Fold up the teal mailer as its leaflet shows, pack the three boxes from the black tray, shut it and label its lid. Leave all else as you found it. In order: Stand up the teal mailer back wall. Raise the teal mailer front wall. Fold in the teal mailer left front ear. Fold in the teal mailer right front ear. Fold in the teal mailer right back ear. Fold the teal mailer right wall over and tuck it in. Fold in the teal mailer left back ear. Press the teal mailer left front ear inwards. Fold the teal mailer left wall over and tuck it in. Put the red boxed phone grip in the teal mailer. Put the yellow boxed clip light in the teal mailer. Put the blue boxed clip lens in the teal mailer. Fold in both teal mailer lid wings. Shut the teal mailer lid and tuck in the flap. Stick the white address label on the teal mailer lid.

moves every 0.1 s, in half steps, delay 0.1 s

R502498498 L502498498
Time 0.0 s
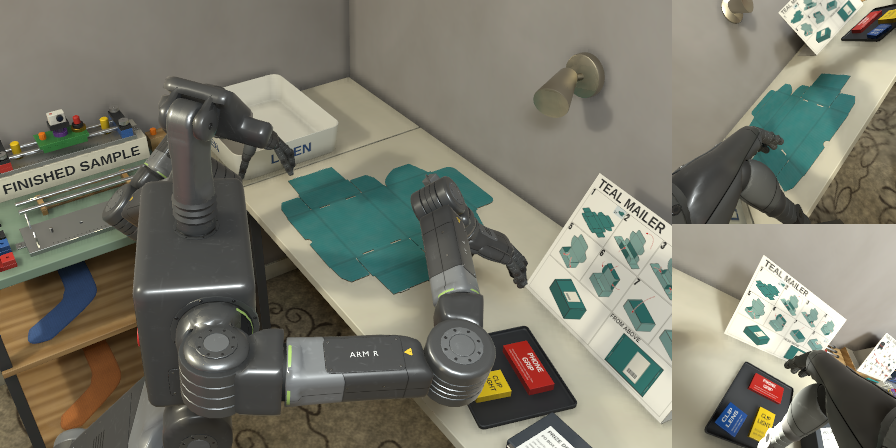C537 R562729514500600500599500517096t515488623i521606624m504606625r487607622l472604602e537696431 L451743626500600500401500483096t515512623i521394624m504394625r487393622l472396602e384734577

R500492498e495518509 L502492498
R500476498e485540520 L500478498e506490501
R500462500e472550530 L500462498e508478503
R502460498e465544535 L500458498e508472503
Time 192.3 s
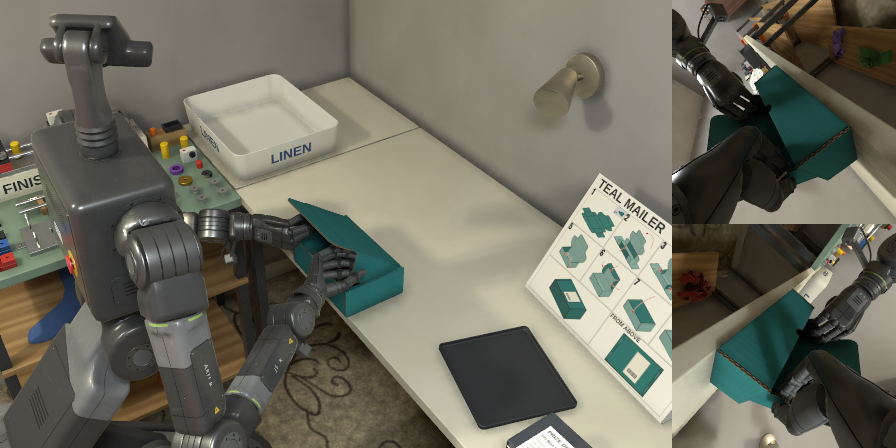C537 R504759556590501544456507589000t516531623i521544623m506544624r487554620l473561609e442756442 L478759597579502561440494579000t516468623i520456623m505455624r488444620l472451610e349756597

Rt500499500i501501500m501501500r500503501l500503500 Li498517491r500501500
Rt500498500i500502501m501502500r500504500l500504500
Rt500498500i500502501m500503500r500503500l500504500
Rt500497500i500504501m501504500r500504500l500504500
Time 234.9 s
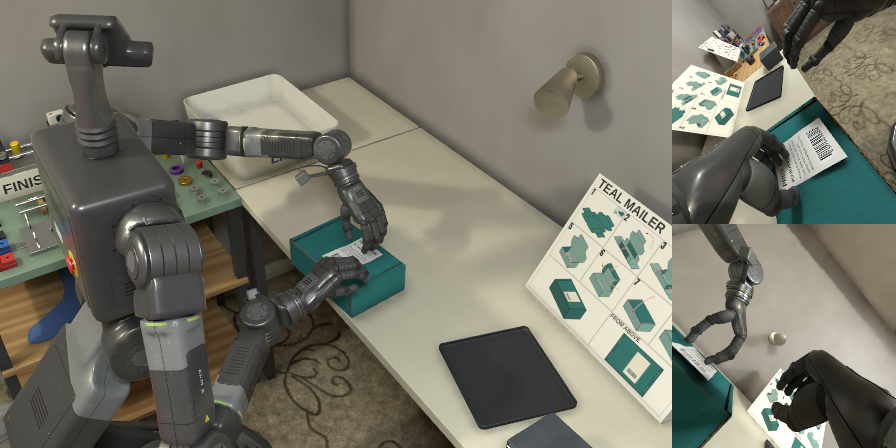C537 R503750537579548538532415541016t515531625i521562625m504563626r487563621l473565609e438752432 L505763585498600503435496575040t515481624i521424626m504426625r488425622l472423609e419719626

Li500501500
Li500501499
Li500502499
R502500502
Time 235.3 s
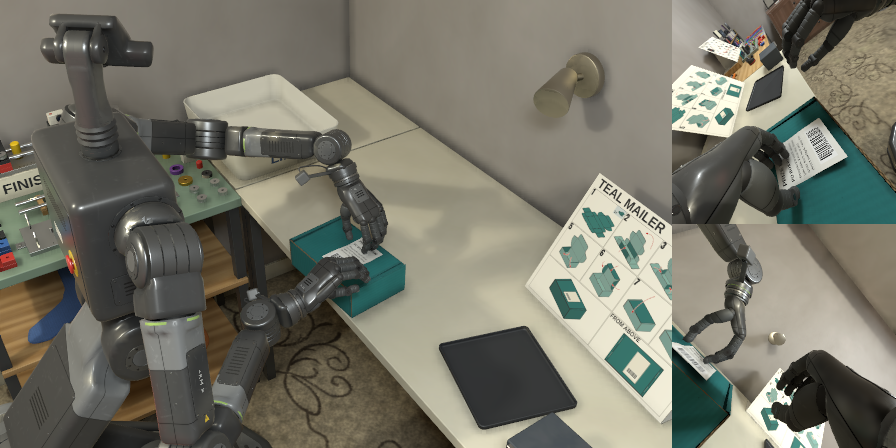C537 R503750537579548538532415541016t515531625i521562625m504563626r487563621l473565609e438751432 L505763585498600503435496575040t515481624i521425625m504426625r488425622l472423609e419719626

R503502504 Lm500494502
hold
hold
R502500502
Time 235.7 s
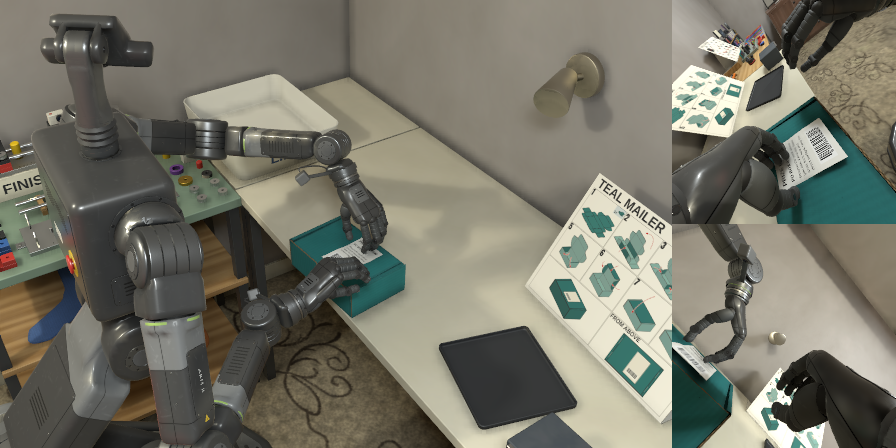C537 R503751537579548538532415541016t515531625i521562625m504563626r487563621l473565609e438752432 L505763585498600504435496575040t515481624i521426625m504426625r488425622l472423609e419719626

hold
hold
L492512499
L483508492
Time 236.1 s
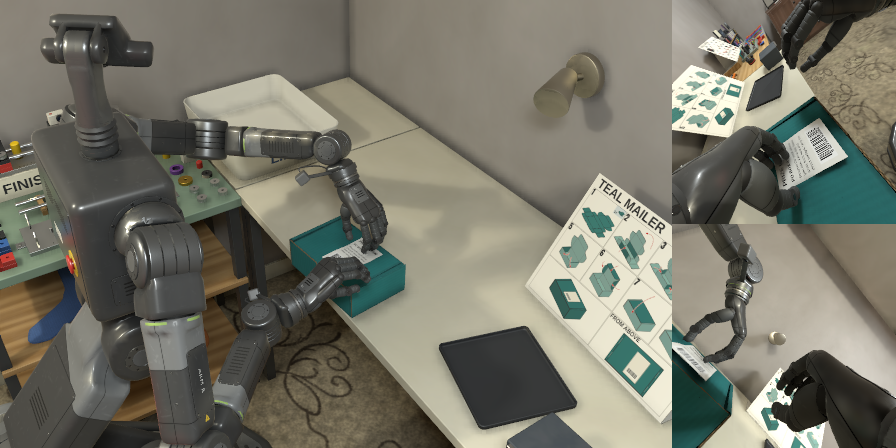C537 R503751537579548538532415541016t515531625i521562625m504563626r487563621l473565609e438752432 L505763585498600504435496575040t515481624i521426625m504426625r488425622l472423609e419719626

L473508484
L464506477
L460506474
L457506472m501497501
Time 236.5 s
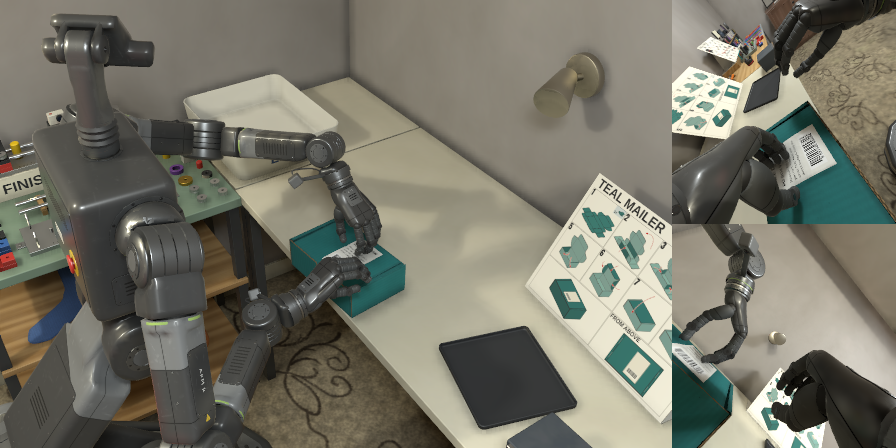C537 R504751538579548538532415541016t515531625i521562625m504563626r487563621l473565609e438752432 L500763582498600504434496575041t515481624i521426625m503423626r488425622l472423609e417720627

L457506472m501499501
L460506474
L462504475m501501500
L464504477
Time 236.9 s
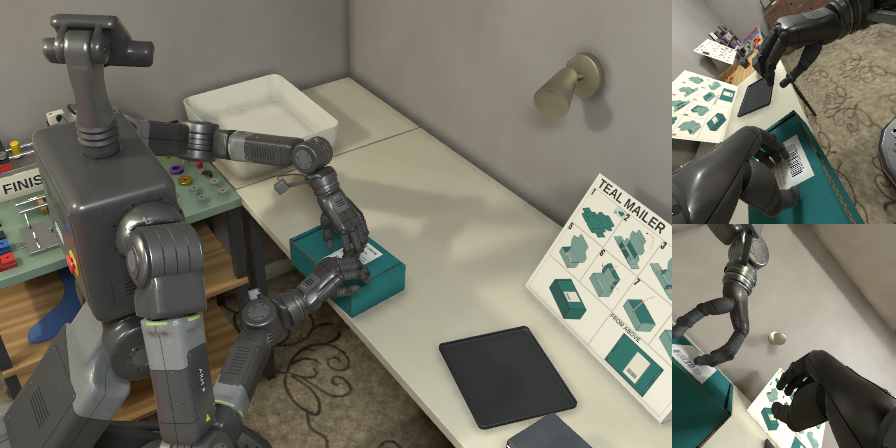C537 R504751538579548538532415541016t515531625i521562625m504563626r487563621l473565609e438752432 L494763577498600504434495575042t515481624i521426625m504422626r488425622l472423609e413722629

L471504480m501501500
L480502485m500501500
L489502492m500501500
Lm500501500
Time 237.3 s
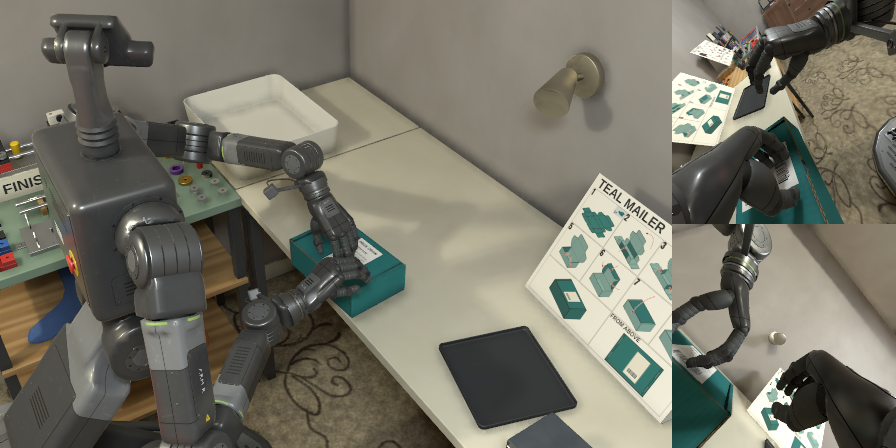C537 R504751537579548538532415541016t515531625i521562625m504563626r487563621l473565609e438752432 L488763573497600504434495575041t515481624i521426625m505424626r488425622l472423609e410723630

L498502500m500501500
Lm500501500
hold
R500498500t500498500i500502500m500502500r500502500l500502500 L498496502t500503500i500497500m500498500r500497500l500497500
R503494495t500492500i500508500m500508500r500508500l500508500 L497474505t500509500i500491500m499491500r500492500l500492500
R508488489t500487500i500513500m500513500r500513500l500513500 L492448511t500510500i500490500m499488500r500491500l500491500
R510486486t500483500i500517500m501516500r500514501l500516500 L477434534m500493500
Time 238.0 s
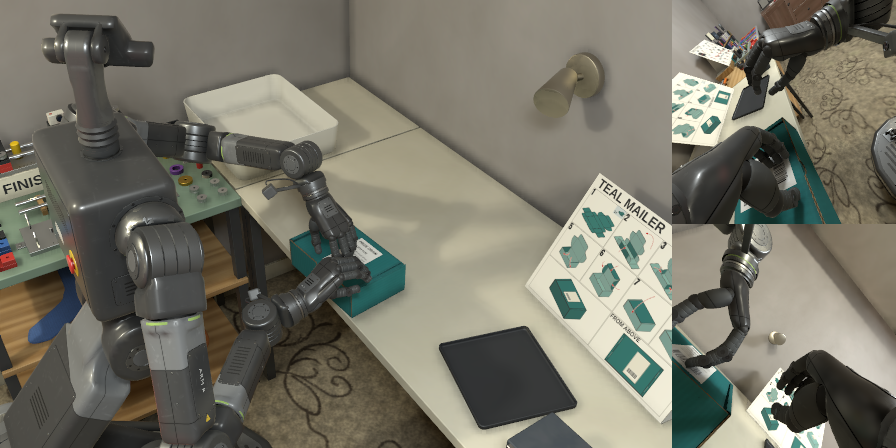C537 R504751537579548538532415541021t515529625i521565625m503565626r487565621l473568609e438751432 L488762573496600504435494575046t515483624i521423625m504422626r488422622l472419609e410723630

R510486484t500485500i500515500m501515500r500515500l500514500 L458436559
R510486486 L443442577
R510486486 L437446582
R512484486 L438448584
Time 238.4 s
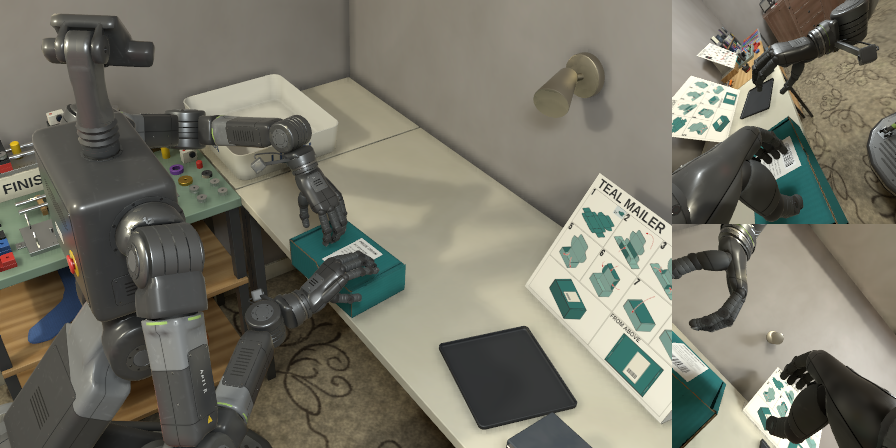C537 R506748534579548538533415541057t515511625i521583625m504583626r487583621l472586609e440749429 L481750582497600504434495575060t515491624i521416625m504415626r488416622l472413609e403717637

R510486486 L443452577
R507490491 L463468550
R503496495 L483484521
hold
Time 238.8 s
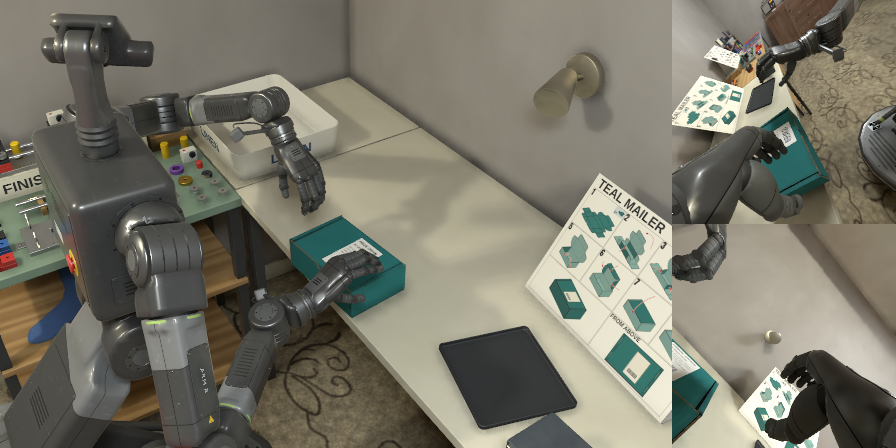C537 R508746532579548538532415541060t515510625i521584625m504585626r487585621l473587609e442747427 L470741596497600504434495575060t515491624i521416625m504415626r488416622l472413609e390711645

hold
hold
hold
hold
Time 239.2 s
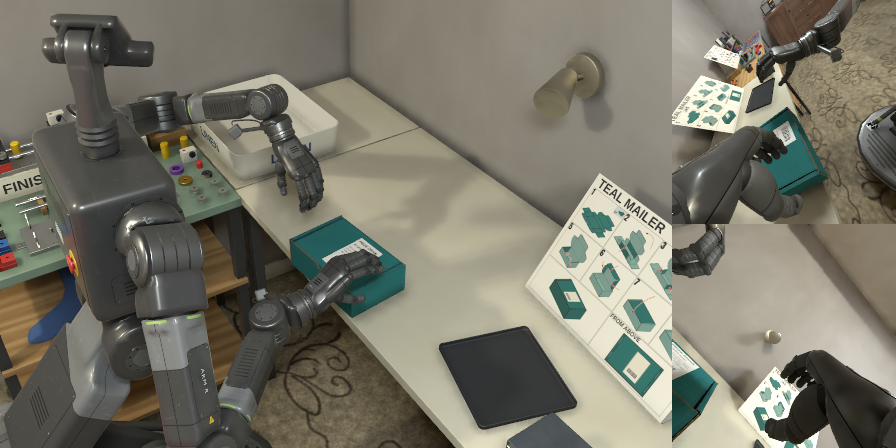C537 R508746532579548538532415541060t515510625i521584625m504585626r487585621l473587609e442747427 L470741596497600504435495575060t515491624i521416625m504415626r488416622l472413609e390711645

R500498498 L502500502
hold
hold
hold
L500500500
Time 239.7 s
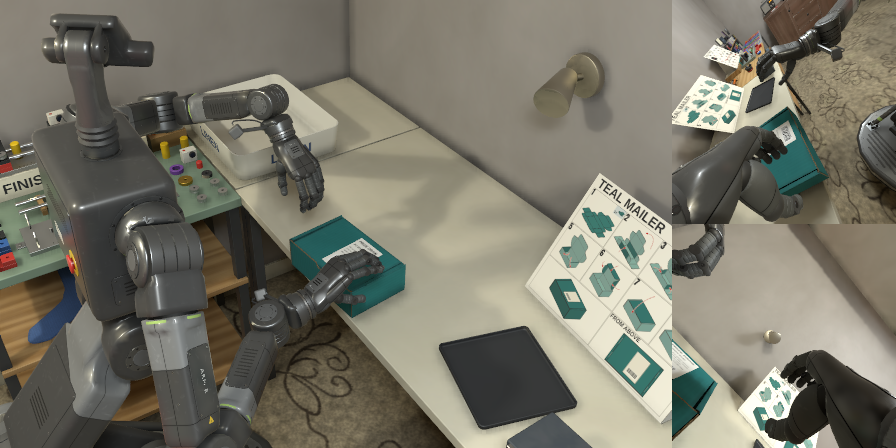C537 R508746531579548538532415541060t515510625i521584625m504585626r487585621l473587609e442747427 L470741597496600504435495575060t515491624i521416625m504415626r488416622l472413609e390711645

hold
hold
hold
hold
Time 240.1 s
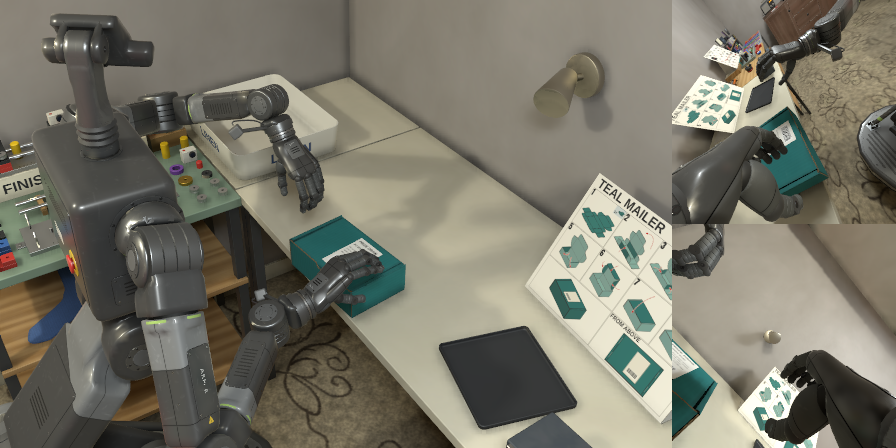C537 R508746531579548538532415541060t515510625i521584625m504585626r487585621l473587609e442747427 L470741597497600504435495575060t515491624i521416625m504415626r488416622l472413609e390711645

hold
hold
hold
hold
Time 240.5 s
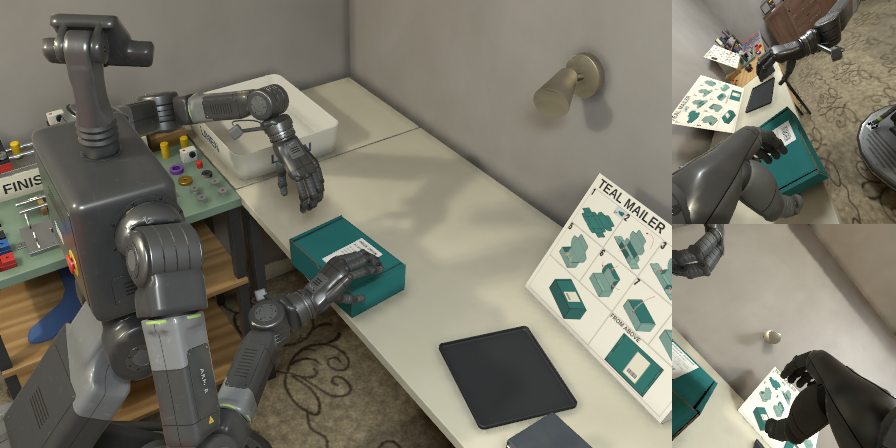C537 R508746531579548538532415541060t515510625i521584625m504585626r487585621l473587609e442747427 L470741597497600504435495575060t515491624i521416625m504415626r488416622l472413609e390711645

done
